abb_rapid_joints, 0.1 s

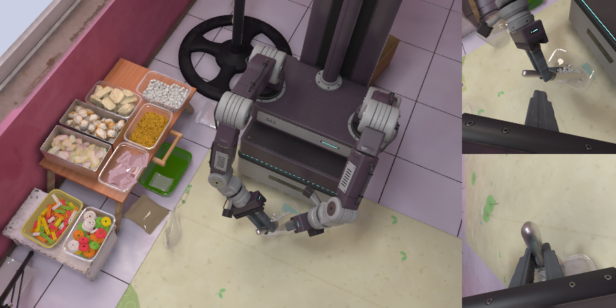R joints -2 66 104 87 46 -97, 422 14 148, 7 72 -69, 31 -67 -67, 17. L joints 1 40 98 34 51 23, 447 83 285, -3 -44 -90, -75 61 -27, 0. Torso joints 9. Camera 1182 156 1835, -49 -19 -85, -43 90 4
T_ROB_R: MoveAbsJ [-2.0,66.0,104.3,87.3,46.1,-97.0], vmax, fine, tool0;
T_ROB_R: g_MoveTo 16.7;
T_ROB_L: MoveAbsJ [1.4,40.0,97.6,34.2,51.5,22.9], vmax, fine, tool0;
T_ROB_L: g_MoveTo 0.0;
Set_torso [8.8];

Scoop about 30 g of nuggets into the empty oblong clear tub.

T_ROB_R: MoveAbsJ [2.3,68.9,105.3,89.7,52.7,-106.2], vmax, fine, tool0;
T_ROB_R: g_MoveTo 0.0;
